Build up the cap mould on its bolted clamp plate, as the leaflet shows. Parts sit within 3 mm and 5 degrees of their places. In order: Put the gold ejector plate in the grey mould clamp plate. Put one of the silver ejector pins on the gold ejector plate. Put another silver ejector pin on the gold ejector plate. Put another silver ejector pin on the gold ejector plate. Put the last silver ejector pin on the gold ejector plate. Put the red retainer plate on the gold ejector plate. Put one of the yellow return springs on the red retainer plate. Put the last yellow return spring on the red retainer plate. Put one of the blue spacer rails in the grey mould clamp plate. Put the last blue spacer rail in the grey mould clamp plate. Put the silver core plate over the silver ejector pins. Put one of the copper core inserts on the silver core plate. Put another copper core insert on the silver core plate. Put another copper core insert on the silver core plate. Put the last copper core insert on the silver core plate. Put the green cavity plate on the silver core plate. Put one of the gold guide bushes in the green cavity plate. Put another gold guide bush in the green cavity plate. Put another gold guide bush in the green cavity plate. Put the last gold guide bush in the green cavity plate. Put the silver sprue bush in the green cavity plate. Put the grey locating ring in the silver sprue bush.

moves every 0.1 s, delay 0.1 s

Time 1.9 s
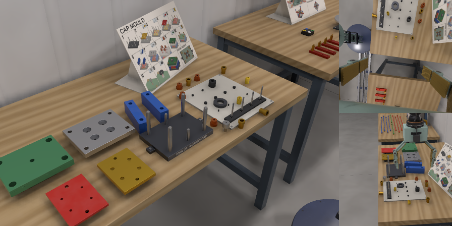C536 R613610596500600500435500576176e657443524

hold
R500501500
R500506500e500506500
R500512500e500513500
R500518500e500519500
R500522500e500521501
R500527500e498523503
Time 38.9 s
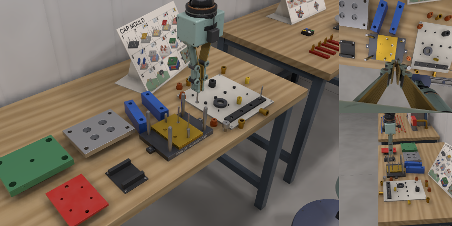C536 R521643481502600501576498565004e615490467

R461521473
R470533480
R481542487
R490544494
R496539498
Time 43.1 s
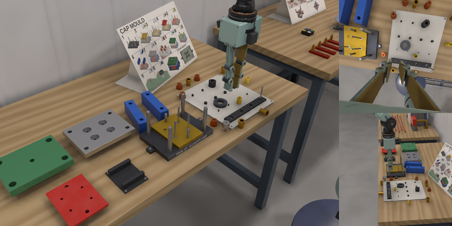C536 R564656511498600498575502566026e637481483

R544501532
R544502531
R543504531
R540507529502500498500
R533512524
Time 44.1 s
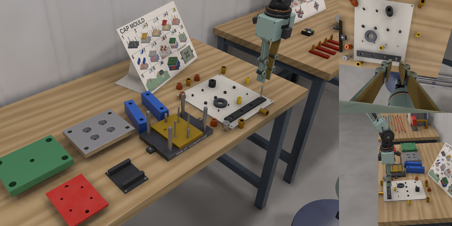C536 R596663534499600499576501566026e647480495

hold
hold
hold
R500508500
R500517500
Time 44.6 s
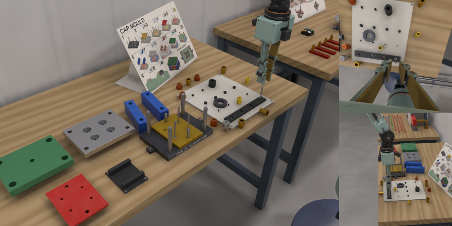C536 R596664534500600500576500566026e646481496

R499524500
R500523500
R500517500
R500510500
R500504500
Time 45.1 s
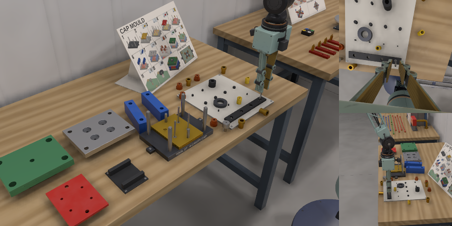C536 R596675534500600500576500566026e638485501

R500502500
hold
hold
R500500500500500500474
hold
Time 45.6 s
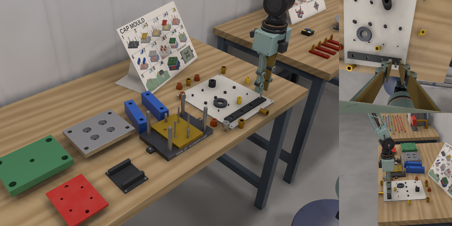C536 R596676534500600500576500566026e638486502

hold
hold
hold
hold
R500498500
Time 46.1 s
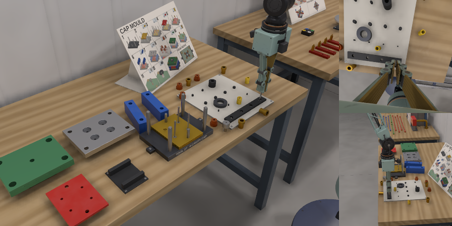C536 R596676534500600500576500566004e638486502

R500491500
R498483498
R488475493
R475471486
R462474480
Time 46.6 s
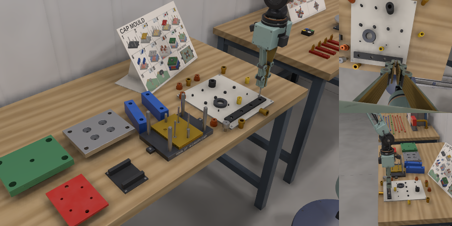C536 R591666531500600501576500565004e643482494

R454481475
R450486473
R450488472
R450488472
R450489472
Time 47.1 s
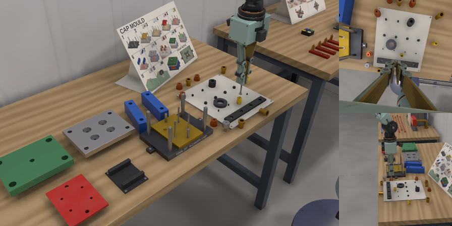C536 R566657518502600502576498565004e634483485

R450488472
R449489472
R449488472
R449489472
R449489472
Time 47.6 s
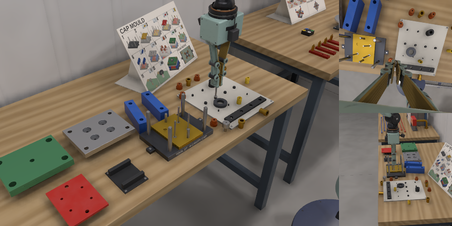C536 R539650503502600501576498565004e622487478

R449492472
R449494472
R449498471
R448504472
R450512473
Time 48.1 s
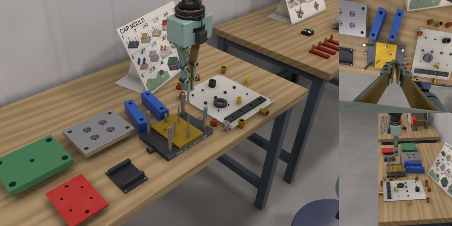C536 R513648489502600501576498565004e607496472

R458524477
R468534482
R481539490
R491536496
R498526500
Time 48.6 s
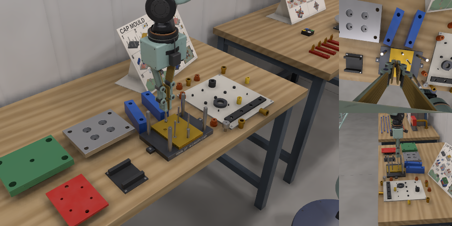C536 R498663481502600500575499566004e591508469

R500517500
R501509500
R500505500
hold
hold
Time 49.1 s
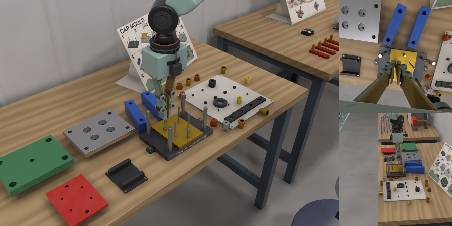C536 R498668481500600500576500566004e589509470

hold
R500502500
R500503500
R500504500
R500504500
R500504500
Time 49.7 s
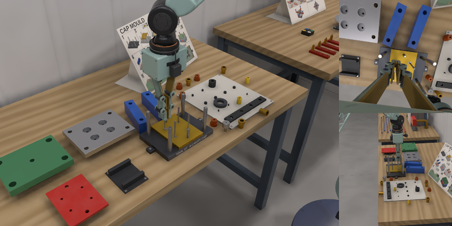C536 R498670481500600500576500566004e588510470

R500503500
hold
R500501500
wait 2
R500500500500500500540
R500499500500500500540
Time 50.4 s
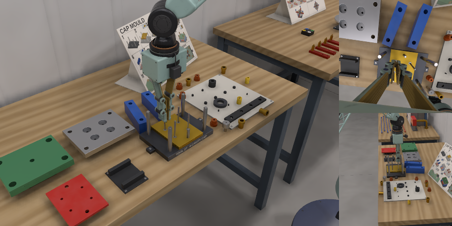C536 R498671481500600500576500566004e588510470

R500498500500500500540
R500497500500500500540
R500491500500500500540
R500483500500500500540
R500470500500500500533
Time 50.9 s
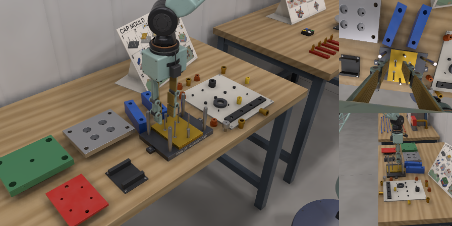C536 R498667481500600500576500566069e590508470

R499461499
R496462494
R489472487
R479486475
R471497464
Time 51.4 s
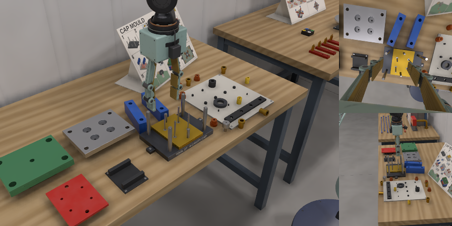C536 R495651478499600500576501566088e594504466

R467507458
R466511457
R466513457
R466514457
R466514458
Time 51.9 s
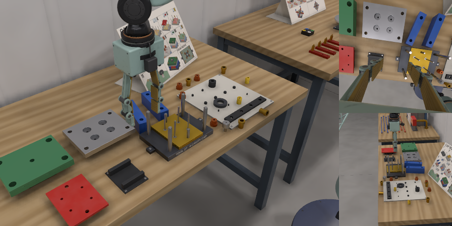C536 R478654456501600501576499565088e580517455

R466515458
R466515457
R466514457
R466514458
R467515458
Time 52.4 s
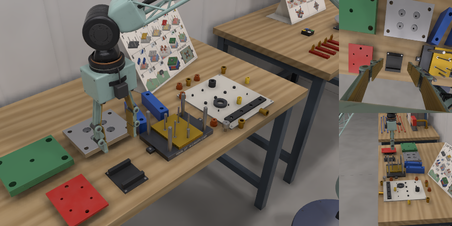C536 R460661435502600501576498565088e566534443

R466515458
R466515458
R467517459
R469520461
R475522469
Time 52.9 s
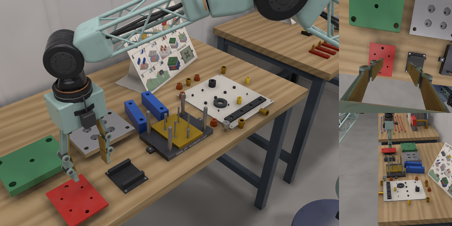C536 R443668413502600501576498566088e553559431

R482522479
R489519488
R494515494
R498509498
hold
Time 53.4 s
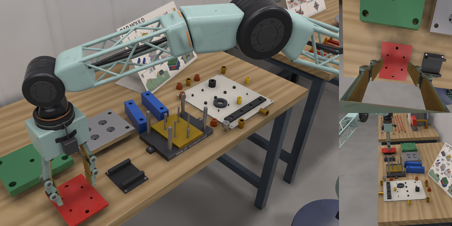C536 R436677405501600501576499566088e549570427

R500501500
hold
hold
hold
R500503500500500500540
